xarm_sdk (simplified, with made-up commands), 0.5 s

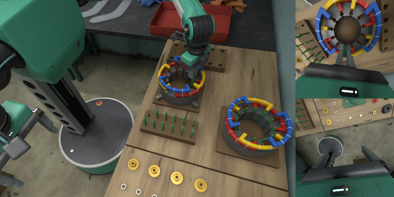R 372 -398 361, 0 0 -100, 0 -100 0, 110. L 633 96 162, 0 0 -100, 49 87 -1, 12. Base. Camera 679 -437 729, -26 53 -81, 94 32 -9
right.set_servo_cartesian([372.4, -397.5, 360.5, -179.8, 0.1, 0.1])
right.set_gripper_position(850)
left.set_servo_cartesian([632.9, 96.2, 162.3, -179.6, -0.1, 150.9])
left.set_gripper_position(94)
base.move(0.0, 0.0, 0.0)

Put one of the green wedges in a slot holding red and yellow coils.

right.set_servo_cartesian([372.4, -397.4, 360.6, -179.9, 0.1, 0.1])
left.set_servo_cartesian([632.6, 95.8, 154.7, -179.6, -0.1, 150.9])
left.set_gripper_position(56)
